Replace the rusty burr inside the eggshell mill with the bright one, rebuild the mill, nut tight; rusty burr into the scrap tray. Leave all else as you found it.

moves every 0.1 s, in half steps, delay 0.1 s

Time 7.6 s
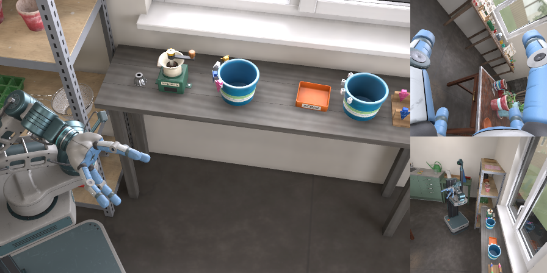C552 R447768427582528450456474414160t500407658i593500658m500593658r407500658e342786455

B500500442
B500500448
B500500454
R502500501 B500500461
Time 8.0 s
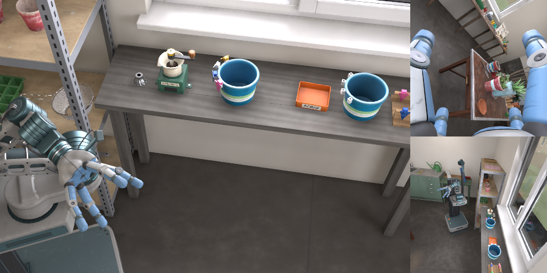C552 R440768410572528436442474423160t500407658i593500658m500593658r407500658e342786456

B500500468
B500500475
R499500502 B500500483
R500500503 B500500491
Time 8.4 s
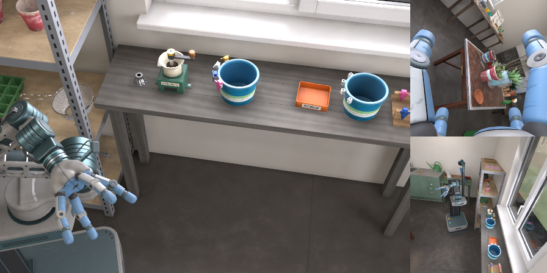C552 R436768402565528430435474429160t500407658i593500658m500593658r407500658e342785457

B502500498
B507500500
B515500501
B523500500
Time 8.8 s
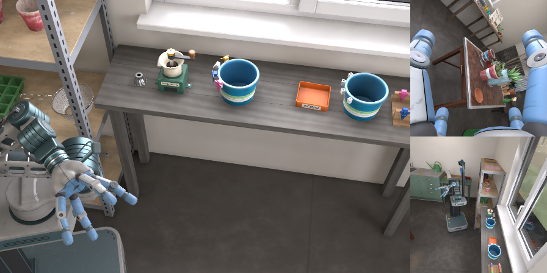C552 R437768402565528429434474430160t500407658i593500658m500593658r407500658e343785457

R503500500 B531500500
B538500500
B545500500
B552500500
